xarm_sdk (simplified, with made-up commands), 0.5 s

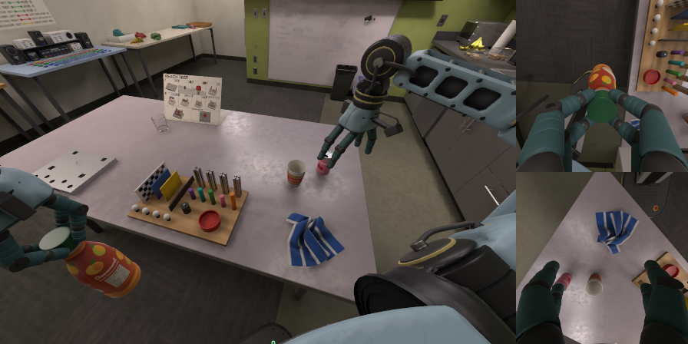R 374 -414 1115, 0 0 -100, 0 100 0, 112, tips 19 -66 131, 19 66 131, -19 66 131, -19 -66 131. L 376 187 1147, -1 0 -100, 74 -67 -1, 16, tips 19 16 130, 19 -16 130, -19 -13 130, -19 12 130. Base. Camera 128 -36 1425, 64 -31 -71, -43 -90 0
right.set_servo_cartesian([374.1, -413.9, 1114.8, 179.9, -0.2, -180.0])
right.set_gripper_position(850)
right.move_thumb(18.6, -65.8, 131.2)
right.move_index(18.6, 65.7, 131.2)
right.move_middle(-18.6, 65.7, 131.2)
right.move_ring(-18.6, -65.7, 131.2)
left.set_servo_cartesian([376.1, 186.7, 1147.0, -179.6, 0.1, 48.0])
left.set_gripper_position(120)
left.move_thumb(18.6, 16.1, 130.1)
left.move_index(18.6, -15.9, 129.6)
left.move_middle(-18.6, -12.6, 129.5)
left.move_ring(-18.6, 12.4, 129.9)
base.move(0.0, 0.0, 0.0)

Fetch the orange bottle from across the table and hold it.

right.set_servo_cartesian([373.5, -413.7, 1115.1, 180.0, -0.1, -179.9])
left.set_servo_cartesian([375.5, 186.9, 1148.8, -179.6, 0.0, 48.0])
left.set_gripper_position(3)
left.move_thumb(17.4, -8.8, 117.2)
left.move_index(22.6, 21.1, 104.6)
left.move_middle(-13.6, 14.5, 113.5)
left.move_ring(-13.6, -16.6, 112.9)
base.move(3.8, 5.2, -0.2)
